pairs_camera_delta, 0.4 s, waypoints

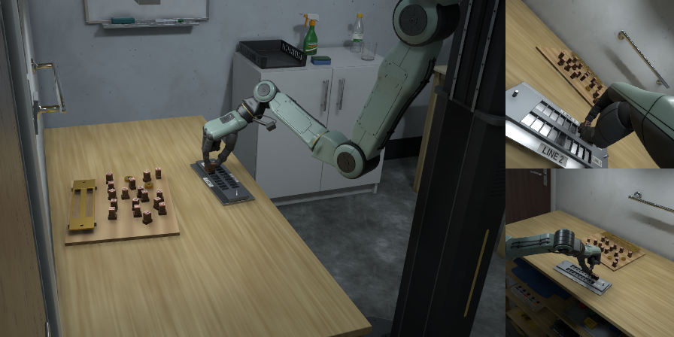R -120 -21 1680, -26 85 46, -90 -4 -44, 1, tips 20 42 148, 22 72 150, 8 54 76, -13 51 67. Base. Camera 774, 4 -90 -43

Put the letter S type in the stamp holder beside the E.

position x=+0 y=+1 z=+2 rotation rx=+0.3 ry=+0.0 rz=+0.0 grip=-1 thumb thumb_x=+1 thumb_y=+7 thumb_z=-2 index index_x=+1 index_y=-6 index_z=-2 middle middle_x=+0 middle_y=+0 middle_z=+0 ring ring_x=+0 ring_y=+0 ring_z=+0 | base forward=+0 left=+0 turn_left=+0.0
